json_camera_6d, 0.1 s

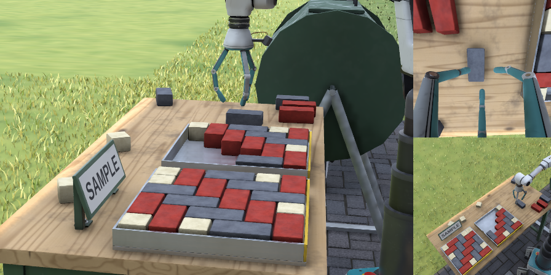R 88 -110 1972, -1 96 26, -65 19 -73, 66, tips 0 -40 199, 34 20 200, -34 20 199. Base. Camera 518, 2 -96 -28
{"arm": {"position": [0.088, -0.110, 1.972], "rotation": [0.758, 0.180, -0.627, -0.652, 0.192, -0.733], "gripper": 0.066, "thumb": [0.000, -0.040, 0.199], "index": [0.034, 0.020, 0.200], "middle": [-0.034, 0.020, 0.199]}, "base": [0.000, 0.000, 0.000]}

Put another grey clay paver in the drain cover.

{"arm": {"position": [0.088, -0.105, 1.992], "rotation": [0.758, 0.194, -0.623, -0.652, 0.200, -0.731], "gripper": 0.066, "thumb": [0.000, -0.040, 0.199], "index": [0.035, 0.020, 0.200], "middle": [-0.034, 0.020, 0.200]}, "base": [0.000, 0.000, 0.000]}
